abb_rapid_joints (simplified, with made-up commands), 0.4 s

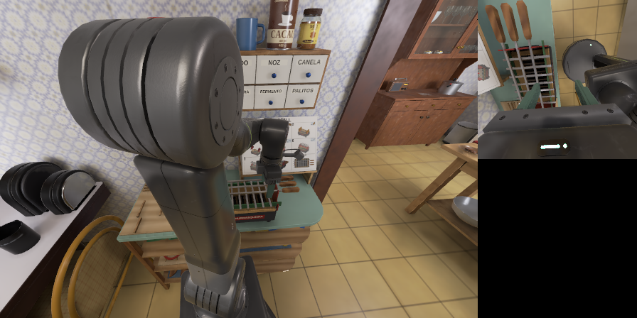R joints 31 6 106 0 68 -113, 296 -217 301, 1 0 -100, -99 15 -1, 70. Torso joints 494. Base. Camera -86 -21 749, 77 -18 -61, -23 -97 0
MoveAbsJ [31.0,6.4,105.7,0.2,67.6,-112.6], v10, fine, tool0;
g_MoveTo 69.9;
Set_torso [493.8];
Set_base [0.0,0.0,0.0];

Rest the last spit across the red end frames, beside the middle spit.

Stop;
